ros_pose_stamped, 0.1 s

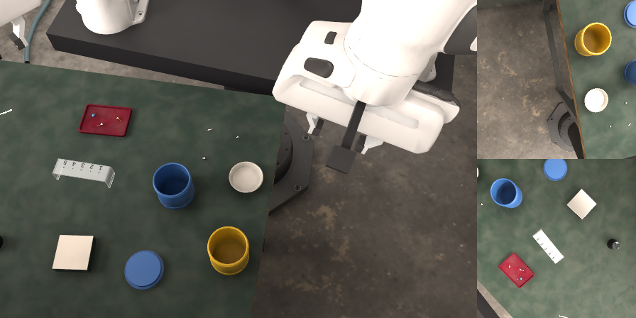R 541 -206 372, 11 12 -99, 83 -55 2, 80. L 494 253 299, 15 -14 -98, -10 -99 13, 50. Camera 834 228 841, -44 -15 -88, -27 96 -3
right_pose: {position: {x: 0.5412, y: -0.2058, z: 0.3721}, orientation: {x: -0.877, y: -0.473, z: -0.078, w: 0.029}}
right_gripper: {position: 0.0800}
left_pose: {position: {x: 0.4939, y: 0.2532, z: 0.2988}, orientation: {x: 0.993, y: -0.042, z: 0.080, w: 0.069}}
left_gripper: {position: 0.0501}

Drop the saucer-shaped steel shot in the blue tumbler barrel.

right_pose: {position: {x: 0.5410, y: -0.2056, z: 0.3722}, orientation: {x: -0.877, y: -0.474, z: -0.078, w: 0.029}}
left_pose: {position: {x: 0.4801, y: 0.2191, z: 0.2676}, orientation: {x: 0.986, y: -0.091, z: 0.108, w: 0.087}}
left_gripper: {position: 0.0221}
